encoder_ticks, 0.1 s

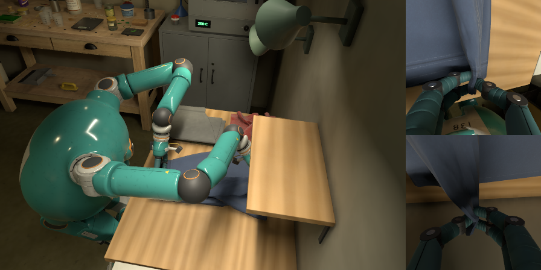R joints 125 58 -89 93 62 -77 -2, 691 -171 913, 61 -21 -76, 32 95 0, 0, tips 0 -8 142, 12 8 144, -12 7 144. L joints 128 40 -79 128 -83 59 9, 277 -95 882, -12 -37 -92, -28 -88 39, 0, tips 0 9 142, 12 -9 145, -12 -8 145. Torso joints 357. Base. Camera 313 -884 1783, 12 74 -66, 99 -14 3
3465,2702,1031,3108,2752,1173,2020,0,0,-8,142,12,8,144,-12,7,144,3504,2506,1148,3507,1106,2721,2146,0,0,9,142,12,-9,145,-12,-8,145,357,0,0,2048

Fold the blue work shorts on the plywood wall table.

3465,2704,1031,3110,2751,1172,2021,0,0,14,129,12,-10,135,-12,-10,135,3512,2471,1148,3489,1097,2720,2167,0,0,-13,130,12,9,136,-12,8,136,357,5,14,2048
